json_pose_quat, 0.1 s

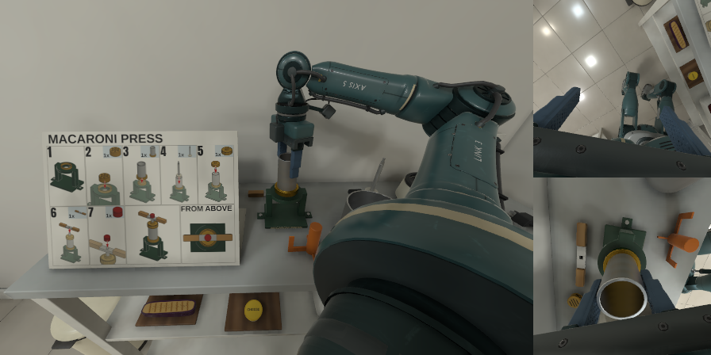R 334 -380 168, 0 0 -100, -93 36 0, 51. L 323 263 310, 0 0 -100, 0 -100 0, 110. Base. Head -45 32. Camera 93 -63 385, 60 -60 -53, -71 -71 0
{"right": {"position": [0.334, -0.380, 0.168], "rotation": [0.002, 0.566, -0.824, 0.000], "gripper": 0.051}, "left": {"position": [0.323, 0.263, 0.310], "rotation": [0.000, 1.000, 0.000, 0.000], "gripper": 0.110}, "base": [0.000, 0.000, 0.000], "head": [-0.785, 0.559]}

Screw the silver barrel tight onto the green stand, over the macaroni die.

{"right": {"position": [0.333, -0.379, 0.168], "rotation": [0.001, 0.362, -0.932, 0.004], "gripper": 0.041}}
